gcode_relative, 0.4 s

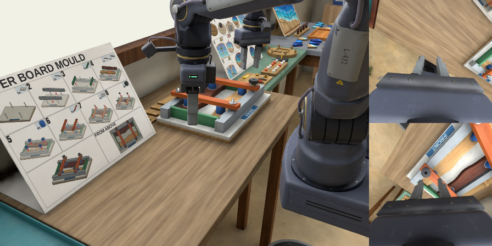R 392 -213 157, 0 0 -100, 64 77 0, 37. L 330 298 192, 0 0 -100, 48 -88 0, 31. Base. Camera 5 892 515, 45 -77 -45, -86 -50 0

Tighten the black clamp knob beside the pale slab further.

T1 G91 G1 X-16.6 Y-0.7 Z-13.6 A-0.1 B-0.1 C19.3 S36.8
T2 G91 G1 X-0.3 Y0.1 Z0.1
